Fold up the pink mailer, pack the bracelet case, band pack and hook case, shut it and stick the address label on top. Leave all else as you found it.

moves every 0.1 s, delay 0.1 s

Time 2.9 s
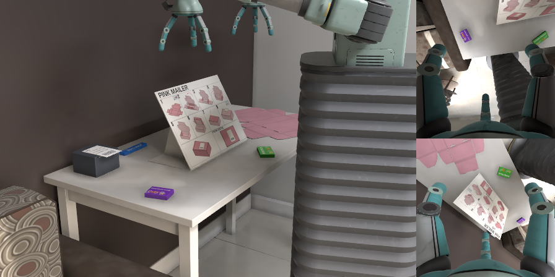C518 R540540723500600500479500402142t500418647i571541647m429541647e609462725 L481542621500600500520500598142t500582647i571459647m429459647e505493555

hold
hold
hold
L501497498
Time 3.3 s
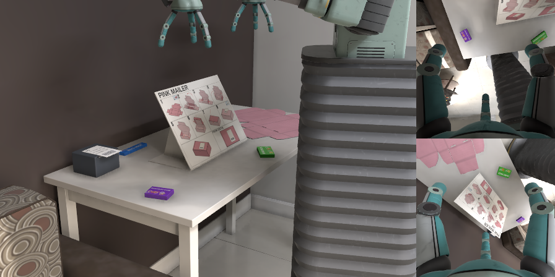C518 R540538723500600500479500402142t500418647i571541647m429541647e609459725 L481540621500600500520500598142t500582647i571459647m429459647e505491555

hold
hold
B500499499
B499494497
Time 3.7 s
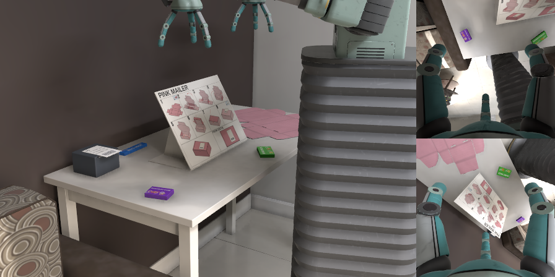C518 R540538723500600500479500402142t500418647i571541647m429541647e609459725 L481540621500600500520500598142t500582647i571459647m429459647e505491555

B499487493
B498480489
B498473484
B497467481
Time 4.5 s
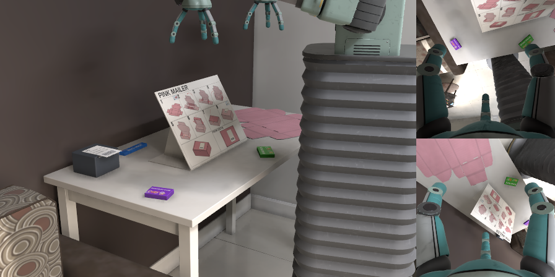C518 R556538746500600500472500404142t500418647i571541647m429541647e625459744 L489540649500600500528500596142t500582647i571459647m429459647e508491582

B493443467
B493439465
B493437464
B493435463
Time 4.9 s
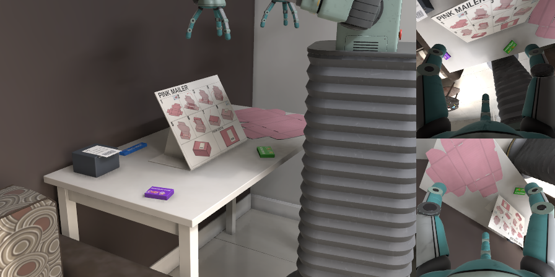C518 R577537772500600500463500407142t500418647i571541647m429541647e646459764 L502540682500600500536500593142t500582647i571459647m429459647e515491613

B492435463
B492435462
B492436463
B493437464
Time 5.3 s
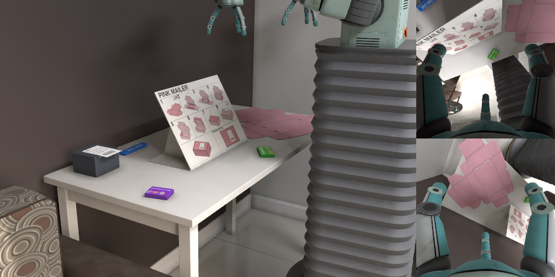C518 R605538800500600499454500411142t500418647i571541647m429541647e671459784 L520540718500600500546500589142t500582647i571459647m429459647e526491648

B493439466
B494443467
R500498498 B494447469
B495451472
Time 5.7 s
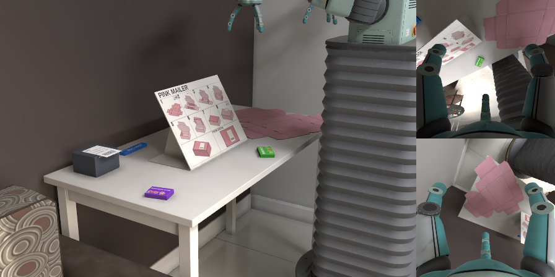C518 R633538823500600500445500416142t500418647i571541647m429541647e697459801 L541540750500600500554500584142t500582647i571459647m429459647e539491679

B495456475
B496461478
B496468481
B497474485
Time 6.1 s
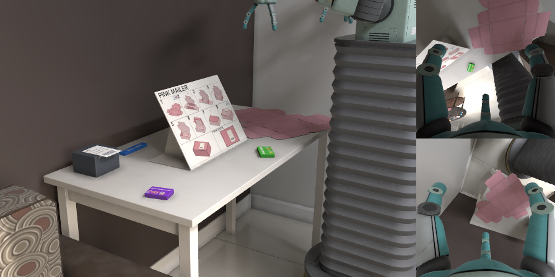C518 R655538839500600500439500420142t500418647i571541647m429541647e718458811 L558540772500600500560500580142t500582647i571459647m429459647e551491702

B498481489
B499487493
hold
hold
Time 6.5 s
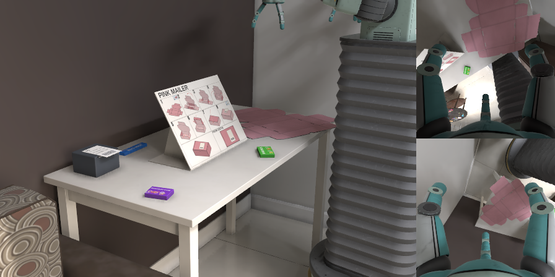C518 R666537845500600500437500423142t500418647i571541647m429541647e727458816 L567540782500600500563500578142t500582647i571459647m429459647e557491712

hold
hold
hold
hold
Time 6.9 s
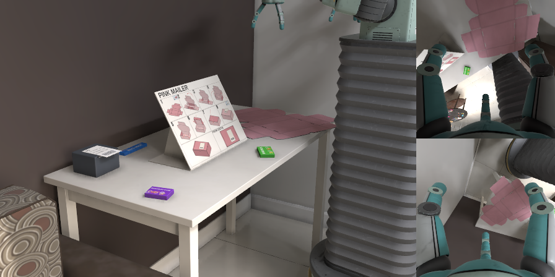C518 R665537845500600500437500422142t500418647i571541647m429541647e728458816 L566540782500600500563500578142t500582647i571459647m429459647e557491712

hold
hold
hold
hold
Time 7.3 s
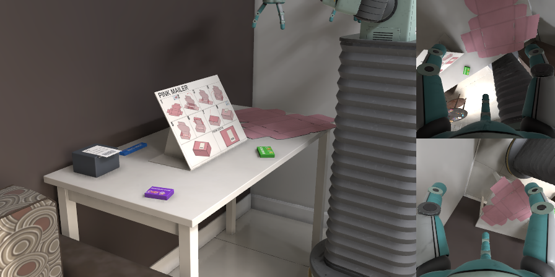C518 R666538846500600500437500423142t500418647i571541647m429541647e728459816 L567540783500600500563500578142t500582647i571459647m429459647e558491713

hold
hold
hold
hold
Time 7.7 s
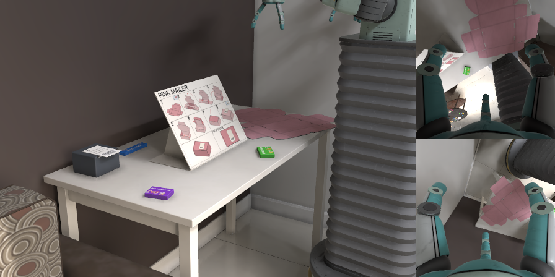C518 R666537845500600500437500423142t500418647i571541647m429541647e728459816 L567540782500600500563500578142t500582647i571459647m429459647e558491712

R500500498499500501500
R499502496498499502500
R497504494496499504500e501506505
R496507492495498507500e504508505
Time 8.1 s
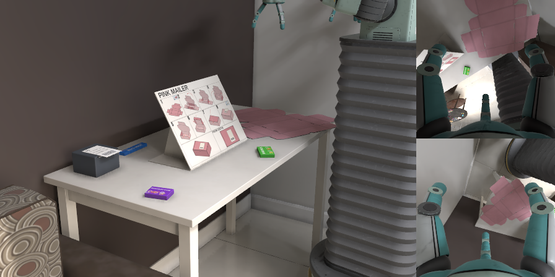C518 R666538845499600499437498422142t500418647i571541647m429541647e728459816 L567540782500600500563500578142t500582647i571459647m429459647e558491713

R495509490493498509500e506511506
R493511489491498511500e509515507
R491512488490498514500e511519509
R488513487489499516500e513522510
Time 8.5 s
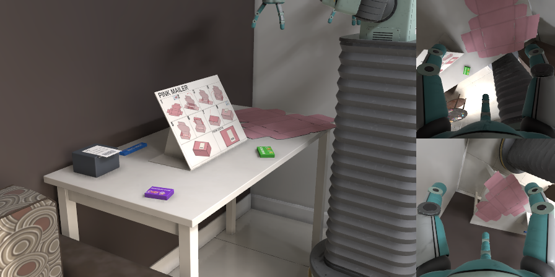C518 R664541842490599491439487422142t500418647i571541647m429541647e731462818 L567540782500600500563500578142t500582647i571459647m429459647e558491712

R486513486488499519500e515525510
R484513485487500521500e516528510
R482512486487501524500e517532510
R479511487487503526500e518536510
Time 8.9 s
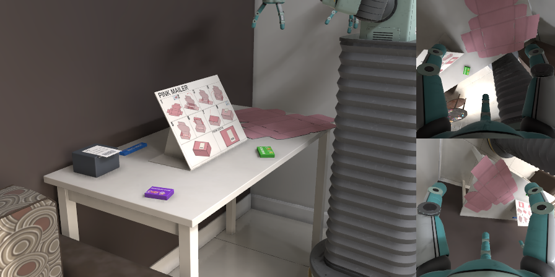C518 R659546838470593477446464424142t500418647i571541647m429541647e737470820 L567540782500600500563500578142t500582647i571459647m429459647e558491712

R478509490487505527500e518540510
R477508492487507528500e519544509
R476507496487510529500e519548508
R476508500488513529500e517551507
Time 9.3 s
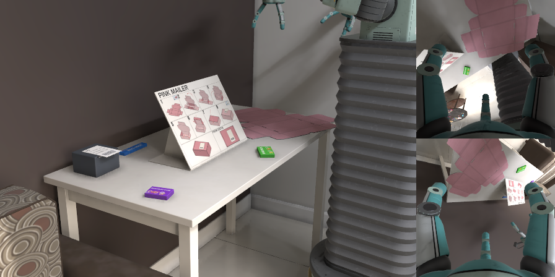C518 R650549835443575466458438434142t500418647i571541647m429541647e744483823 L567540782500600500563500578142t500582647i571459647m429459647e558491712

R478509506488516528500e516553505
R480512510488519526500e515557503
R482517514487522524500e513561501
R485523516487525520500
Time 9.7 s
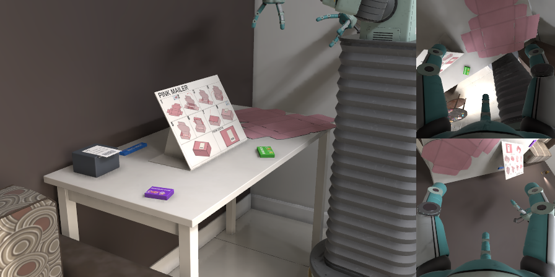C518 R641552837417546470472418451142t500418647i571541647m429541647e750500825 L567540782500600500563500578142t500582647i571459647m429459647e558491712

R488532517486527516500
R490541516484528511500
R491553515480529506500
R491562516476531501500
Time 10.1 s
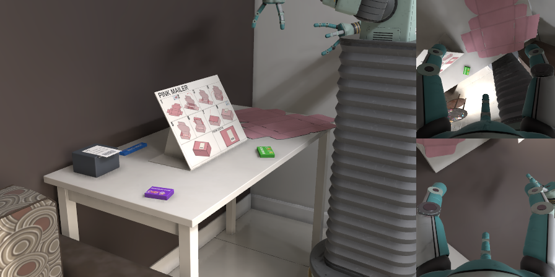C518 R635562844403524492479406472142t500418647i571541647m429541647e753521824 L567540782500600500563500578142t500582647i571459647m429459647e558491712

R491568516471532497500
R490568515469531494500
R489566512469529492500e478558487
R487562506472526489500e474554488
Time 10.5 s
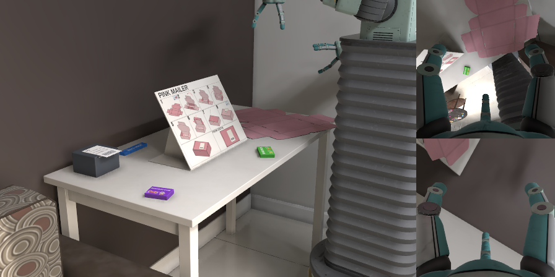C518 R632584851406527519475404511142t500418647i571541647m429541647e752546818 L567540782500600500563500578142t500582647i571459647m429459647e558491712

R486559498477521486500e470551488
R484554490484514483500e467544491
R482548483490507481500e464538493
R480542475493501479500e461533494
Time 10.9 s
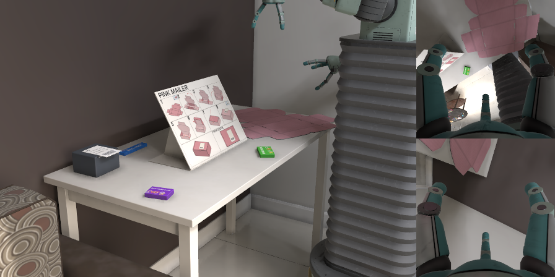C518 R628606852418547532470416545142t500418647i571541647m429541647e743564814 L567540782500600500563500578142t500582647i571459647m429459647e558491712

R478536468495495479500e459530495
R477531463496491478500e458527496
R477526460497487479500e456524496
R477520457498484480500e455521496
